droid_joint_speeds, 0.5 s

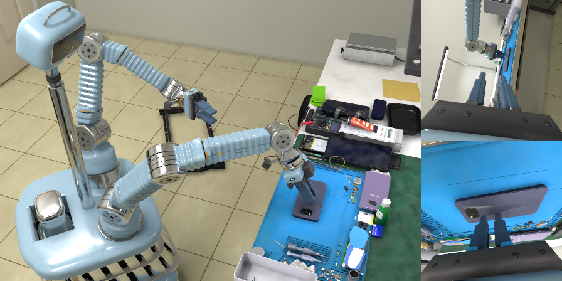R joints 41 20 34 68 -47 69 35, 568 -533 40, 35 -33 -88, 68 73 -1, 16. L joints -46 12 -16 123 113 45 -49, 426 -143 120, 28 -96 1, -1 -1 -100, 26. Torso joints 243. Camera -70 -1319 1040, 30 72 -63, 91 -40 -3

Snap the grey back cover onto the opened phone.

[0.07, -0.43, 0.02, 0.28, 0.22, 0.03, -0.02, 0.18, 0.00, 0.00, 0.00, 0.00, 0.00, 0.00, 0.00, 0.72, 0.001]
